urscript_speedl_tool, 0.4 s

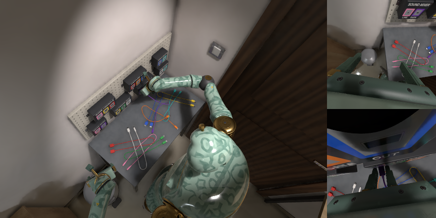R -18 1093 688, -39 87 31, 63 0 78, 22. L -206 1043 158, -27 87 42, 83 0 55, 110. Base. Camera 2103, 10 89 45, 99 -11 0

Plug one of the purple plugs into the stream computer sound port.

speedl(in_tool([-0.010, 0.000, -0.010, 0.00, 0.00, 0.00]), a=5) # right
rq_move(205) # right
speedl(in_tool([0.000, 0.000, 0.000, 0.00, 0.00, 0.00]), a=5) # left
rq_move(0) # left
set_base([0.000, 0.000, -0.002])
